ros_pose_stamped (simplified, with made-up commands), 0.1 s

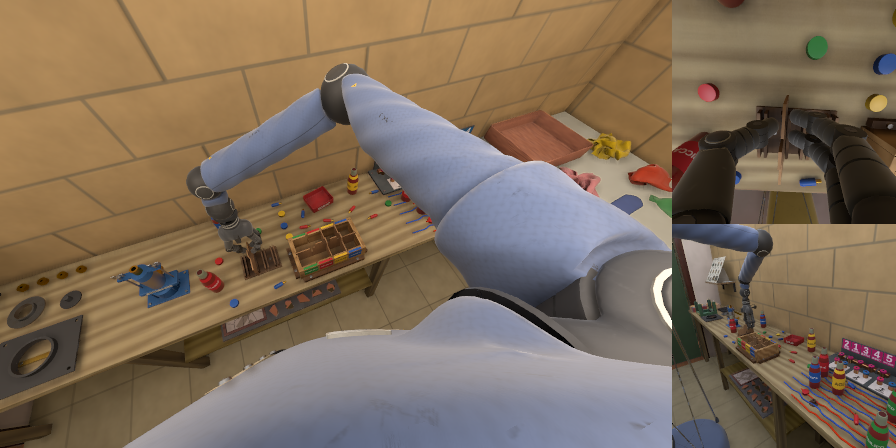R 626 204 895, -1 0 -100, 13 -99 0, 13, tips 0 -18 177, 15 17 178, -15 17 178. Base. Head -15 57. Camera 126 -20 1729, 52 -14 -84, -26 -97 0
pose: {position: {x: 0.6261, y: 0.2039, z: 0.8953}, orientation: {x: 0.998, y: 0.067, z: -0.003, w: 0.001}}
gripper: {position: 0.0126}
thumb: {thumb_x: 0.0000, thumb_y: -0.0184, thumb_z: 0.1770}
index: {index_x: 0.0152, index_y: 0.0166, index_z: 0.1781}
middle: {middle_x: -0.0152, middle_y: 0.0167, middle_z: 0.1781}
base: {forward: 0.0000, left: 0.0000, turn_left: 0.000}
head: {pan: -0.260, tilt: 0.994}

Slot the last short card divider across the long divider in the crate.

pose: {position: {x: 0.6260, y: 0.2039, z: 0.8916}, orientation: {x: 0.998, y: 0.068, z: -0.001, w: 0.000}}
index: {index_x: 0.0152, index_y: 0.0166, index_z: 0.1780}
middle: {middle_x: -0.0152, middle_y: 0.0159, middle_z: 0.1781}
